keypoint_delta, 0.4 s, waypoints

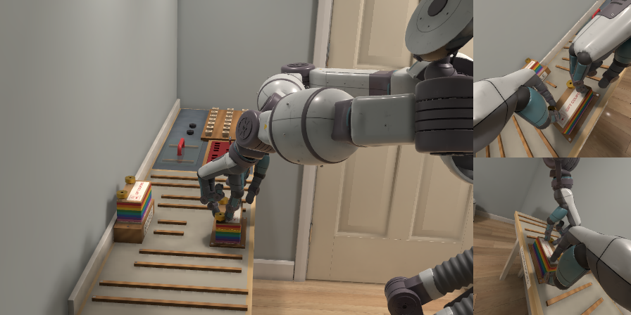R 45 612 1370, -15 96 -25, -59 -29 -75, 16, tips 22 32 153, 23 84 155, 9 54 93. L -10 606 1264, 5 100 1, 87 -4 -50, 4, tips 25 -40 153, 26 -74 154, 9 -55 79. Base. Camera 681, 2 35 94, 100 -4 0

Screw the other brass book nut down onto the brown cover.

R498503498501499500505502507t500500500i500497500m500500500 L496501498498500500506500495t500501500i501499500m500500500 B500500500
